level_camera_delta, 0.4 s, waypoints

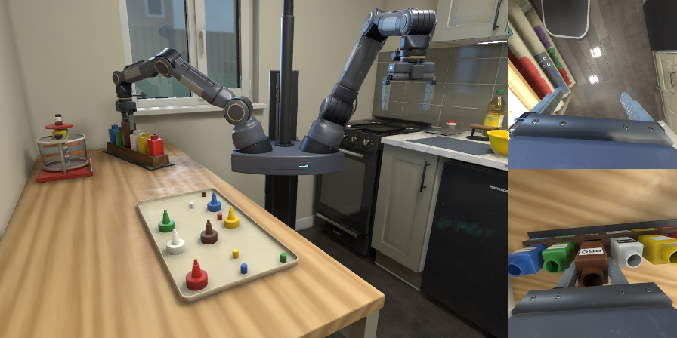R -602 242 1483, 0 100 0, 73 0 -68, 52. L 445 90 922, 0 100 0, 100 0 0, 110. Base. Camera 395, 0 29 96, 100 0 0

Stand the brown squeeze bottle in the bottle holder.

R500542500500501500495 L500500499500500500500 B500500500
